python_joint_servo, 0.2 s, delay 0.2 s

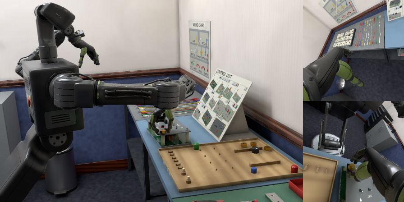R joints 84 22 -91 71 122 -91 -99, 450 -62 84, 1 0 -100, -84 54 0, 33, tips 15 22 124, 24 71 125, 7 71 125, -10 40 66, -21 40 59. L joints 109 104 -66 117 86 -99 29, 300 502 320, -1 0 -100, -94 -35 1, 96, tips 15 12 123, 21 -106 124, 4 -106 125, -13 -107 122, -28 -104 102. Torso joints 358. Base. Camera -176 -1339 579, 40 88 -25, 90 -42 -5
right.servo_j([1.467, 0.380, -1.581, 1.248, 2.131, -1.582, -1.724])
right.gripper.move(0.033)
right.move_thumb(0.015, 0.022, 0.124)
right.move_index(0.024, 0.071, 0.125)
right.move_middle(0.007, 0.071, 0.125)
right.move_ring(-0.010, 0.040, 0.066)
right.move_little(-0.021, 0.040, 0.059)
left.servo_j([1.908, 1.813, -1.146, 2.046, 1.497, -1.732, 0.514])
left.gripper.move(0.096)
left.move_thumb(0.015, 0.012, 0.123)
left.move_index(0.021, -0.106, 0.124)
left.move_middle(0.004, -0.106, 0.125)
left.move_ring(-0.013, -0.107, 0.122)
left.move_little(-0.028, -0.104, 0.102)
torso.move(0.358)
base.move(0.000, 0.000, 0.000)

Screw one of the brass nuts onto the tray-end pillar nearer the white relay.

right.servo_j([1.470, 0.346, -1.583, 1.210, 2.122, -1.641, -1.797])
right.gripper.move(0.031)
right.move_thumb(0.015, 0.024, 0.124)
right.move_index(0.024, 0.069, 0.125)
right.move_middle(0.007, 0.069, 0.125)
right.move_little(-0.021, 0.039, 0.059)
left.servo_j([1.909, 1.812, -1.145, 2.046, 1.498, -1.733, 0.514])
